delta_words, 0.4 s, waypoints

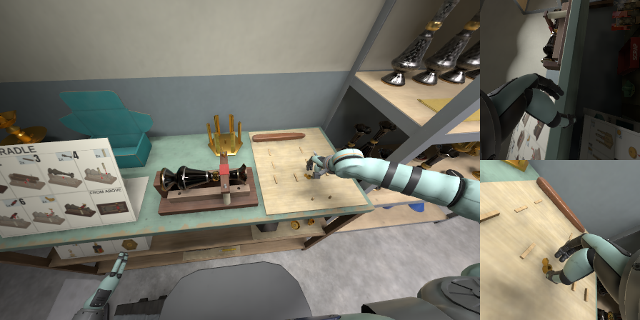R 299 535 381, 0 100 -1, -6 1 100, 30, tips 13 18 104, 18 60 106, 3 61 105. L -389 626 77, -31 50 81, -53 61 -59, 44, tips 13 -10 104, 17 -67 105, 3 -67 105. Base. Head -6 44. Camera 1385, 1 77 64, 100 -1 0

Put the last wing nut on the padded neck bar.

R down 28 tipaway 0 open 1t500500500i500500500m500500500 L right 0 tipaway 0t499501500 B500501500
